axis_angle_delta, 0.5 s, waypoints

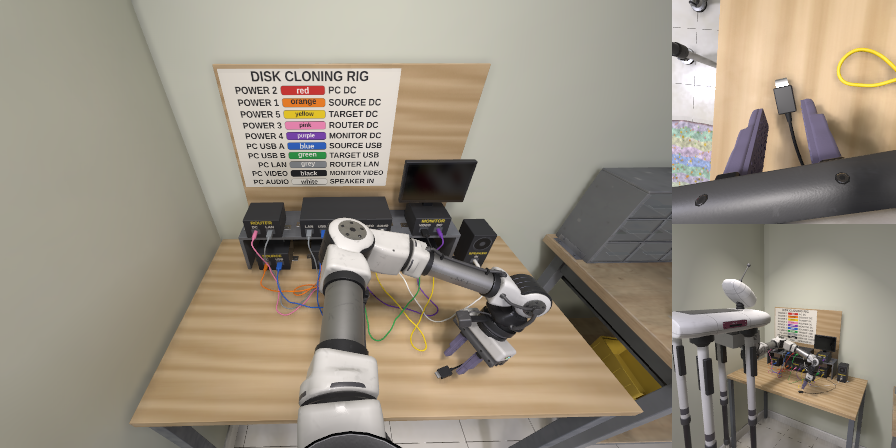R 565 -221 57, -20 36 -91, 88 47 -1, 32. Base. Camera 255 14 670, 78 13 -61, 16 -99 0

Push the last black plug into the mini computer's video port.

position: -0.5 0.9 -3.8; rotation: 0.06 0.05 -1.00 0.5
base: 0.0 0.0 0.0
